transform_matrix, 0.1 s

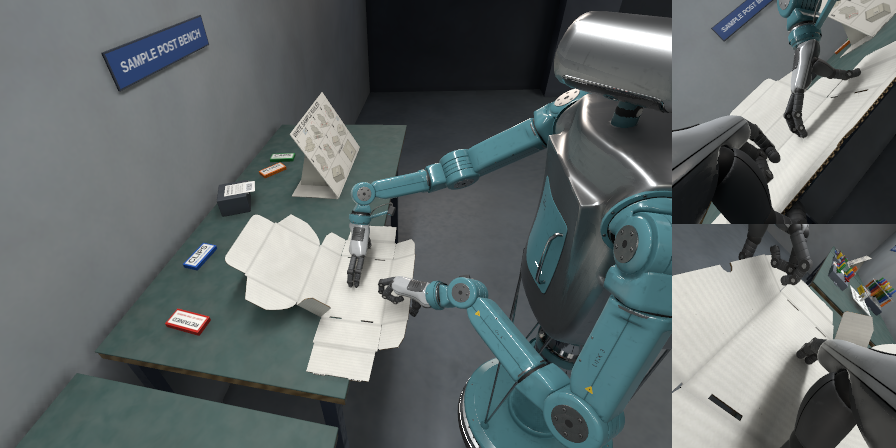R 570 -78 801, 1 -5 -100, 9 100 -4, 96, tips 15 -37 106, 21 130 107, 4 133 106. L 459 72 829, 41 -11 -91, -88 24 -42, 31, tips 16 -15 108, 16 -78 107, 6 -43 74. Base. Camera 380 718 1604, 24 -75 -61, -97 -23 -10
right matrix: -0.996 0.087 0.009 0.570 0.086 0.995 -0.045 -0.078 -0.012 -0.045 -0.999 0.801; gripper: 0.096; thumb: 0.015 -0.037 0.106; index: 0.021 0.130 0.107; middle: 0.004 0.133 0.106
left matrix: -0.260 -0.876 0.406 0.459 -0.965 0.236 -0.111 0.072 0.002 -0.421 -0.907 0.829; gripper: 0.031; thumb: 0.016 -0.015 0.108; index: 0.016 -0.078 0.107; middle: 0.006 -0.043 0.074
base: 0.000 0.000 0.000

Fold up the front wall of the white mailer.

right matrix: -0.996 0.085 -0.011 0.567 0.085 0.991 -0.104 -0.080 0.003 -0.105 -0.995 0.790; thumb: 0.016 -0.036 0.107; index: 0.021 0.129 0.107; middle: 0.003 0.128 0.112
left matrix: -0.261 -0.876 0.405 0.481 -0.965 0.235 -0.112 0.072 0.003 -0.421 -0.907 0.854; gripper: 0.030; thumb: 0.016 -0.016 0.107
